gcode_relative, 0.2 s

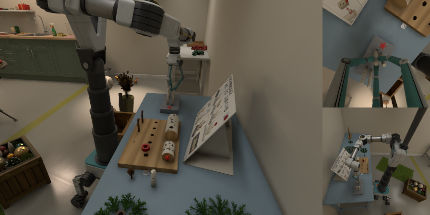R 419 142 119, 0 0 -100, -99 -17 0, 9, tips 0 -11 199, 9 5 199, -10 6 200. Base. Camera 649 -829 511, -26 85 -46, 95 30 1

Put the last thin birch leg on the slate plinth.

G91 G1 X0.0 Y0.0 Z-0.5 A0.0 B0.0 C0.0 S0.0
